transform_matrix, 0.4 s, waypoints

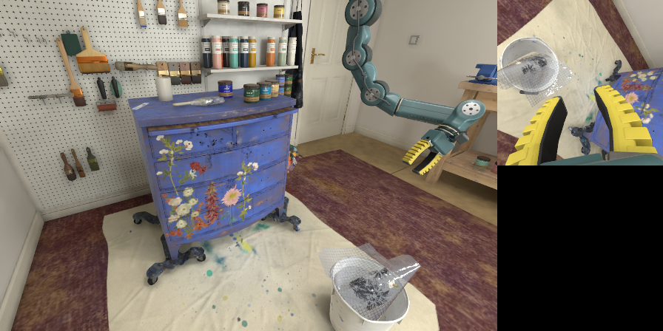R 46 356 749, 63 -16 -76, 65 -43 62, 41. Base. Camera 880 661 1119, -45 -76 -47, -86 51 1
matrix: 0.428 0.653 0.625 0.046 0.888 -0.432 -0.156 0.356 0.168 0.622 -0.765 0.749; gripper: 0.041
base: 0.000 0.000 0.000

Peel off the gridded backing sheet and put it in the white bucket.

matrix: 0.181 0.693 0.697 -0.026 0.984 -0.127 -0.128 0.334 0.000 0.709 -0.705 0.723; gripper: 0.040
